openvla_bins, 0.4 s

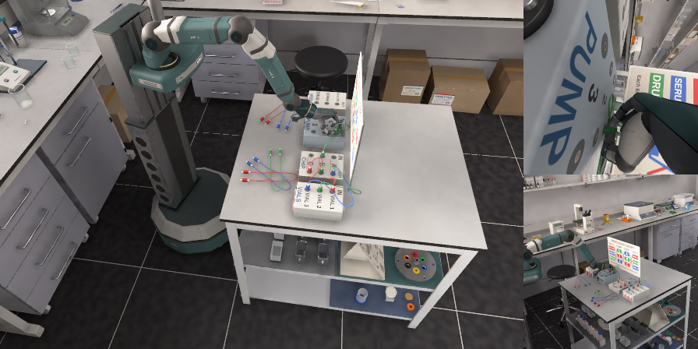R 320 -175 1563, 51 86 1, 84 -49 24, 1, tips 14 35 106, 19 57 109, 6 44 63. Base. Camera 1173, -5 -65 -76

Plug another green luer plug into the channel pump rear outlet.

128 129 129 128 128 128 0 124 114 136 124 143 137 128 128 128 128 128 128
